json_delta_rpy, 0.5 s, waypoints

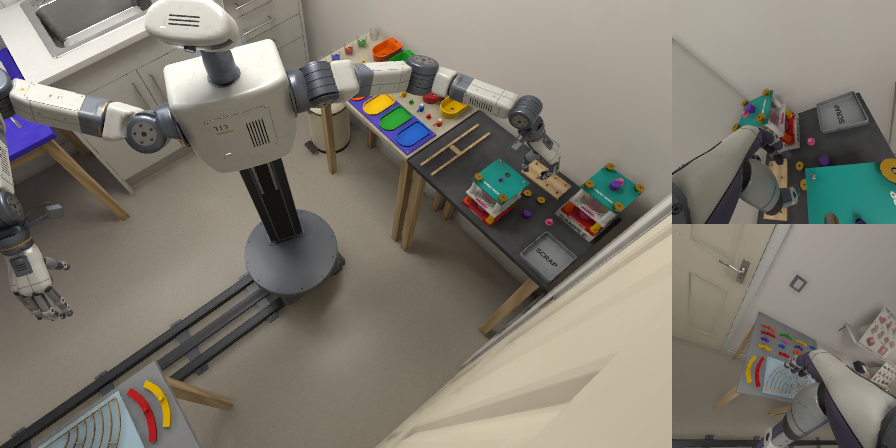R 390 -487 405, 0 0 -100, 100 0 0, 96, tips 15 -12 123, 21 106 124, 4 106 125, -13 107 122, -28 104 102. L 351 811 187, -1 -1 -100, -72 -70 1, 36, tips 15 -21 124, 24 -72 125, 6 -72 126, -10 -40 66, -21 -38 59. Base. Camera 891 60 1276, -46 9 -88, 30 95 -6

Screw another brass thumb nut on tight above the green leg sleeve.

{"right": {"position": {"x": 0.0, "y": 0.0, "z": -0.1}}, "left": {"position": {"x": 25.0, "y": 76.7, "z": -10.3}, "rotation": {"roll": 0.4, "pitch": 0.2, "yaw": 17.5}, "thumb": {"thumb_x": 0.1, "thumb_y": -0.6, "thumb_z": 0.0}, "index": {"index_x": 0.0, "index_y": -0.1, "index_z": 0.0}, "middle": {"middle_x": 0.0, "middle_y": 0.1, "middle_z": 0.0}, "ring": {"ring_x": 0.0, "ring_y": 0.0, "ring_z": -0.5}, "little": {"little_x": 0.3, "little_y": 0.0, "little_z": 0.0}}}
